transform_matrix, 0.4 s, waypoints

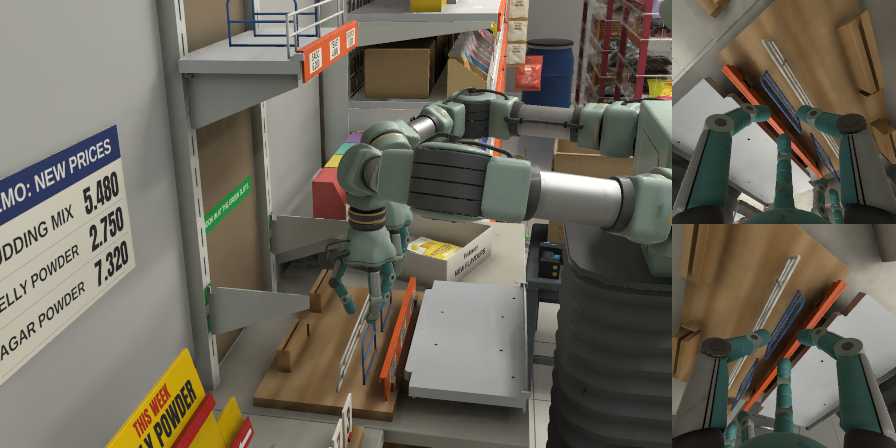R 531 -85 925, -1 -1 -100, -100 -1 1, 37, tips 0 -26 147, 23 13 146, -23 13 147. L 536 99 934, 1 1 -100, 100 -7 1, 36, tips 0 26 147, 22 -13 146, -23 -13 147. Base. Camera 325 1193 1517, 22 -91 -36, -97 -22 -3
right matrix: 0.007 -1.000 -0.006 0.531 -1.000 -0.007 -0.007 -0.085 0.007 0.006 -1.000 0.925; gripper: 0.037; thumb: 0.000 -0.026 0.147; index: 0.023 0.013 0.146; middle: -0.023 0.013 0.147
left matrix: 0.074 0.997 0.015 0.536 0.997 -0.074 0.011 0.099 0.012 0.014 -1.000 0.934; gripper: 0.036; thumb: 0.000 0.026 0.147; index: 0.022 -0.013 0.146; middle: -0.023 -0.013 0.147
base: 0.000 0.000 0.000

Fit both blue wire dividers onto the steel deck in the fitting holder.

right matrix: 0.007 -1.000 -0.006 0.531 -1.000 -0.007 -0.008 -0.085 0.007 0.006 -1.000 0.925; index: 0.022 0.013 0.146; middle: -0.023 0.014 0.147
left matrix: 0.003 1.000 0.001 0.531 1.000 -0.003 -0.005 0.095 -0.005 0.001 -1.000 0.926
